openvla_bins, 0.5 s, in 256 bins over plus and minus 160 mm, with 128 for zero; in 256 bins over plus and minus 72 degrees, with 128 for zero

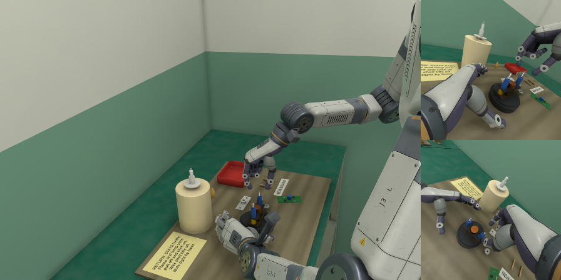R 138 130 1031, 4 96 28, -99 0 12, 20, tips 15 23 124, 15 71 125, 6 44 74, -10 40 66, -21 39 60. L 104 239 995, 40 9 91, 84 35 -41, 96, tips 15 24 116, 21 -118 116, 5 -119 118, -12 -119 114, -28 -115 94. Base. Camera 696, -6 -90 -43

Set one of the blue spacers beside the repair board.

129 132 130 127 128 128 49 128 130 128 127 126 128 128 128 128 128 128 128 128 128 128 128 128 128 128 128 128 255 128 128 128 128 128 128 128 128 128 128 128 128 128 128 128 128 128 128
